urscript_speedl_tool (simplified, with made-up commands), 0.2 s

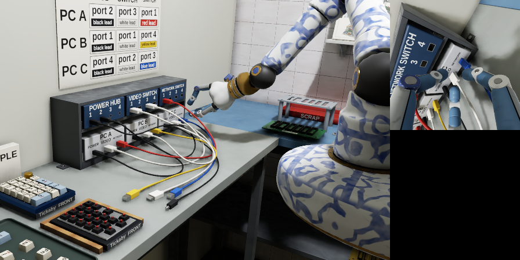R 16 298 1206, -74 53 42, 46 85 -26, 26, tips 0 -21 147, 18 11 147, -18 10 146. Base. Camera 383, 2 29 96, 100 -6 0

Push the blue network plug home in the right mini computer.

speedl(in_tool([0.020, 0.034, 0.071, -0.26, 0.00, 0.00]), a=5)
rq_move(204)
set_thumb([0.000, 0.000, 0.000])
set_index([0.000, 0.000, 0.000])
set_middle([0.000, 0.000, 0.000])
set_base([0.000, 0.000, 0.00])
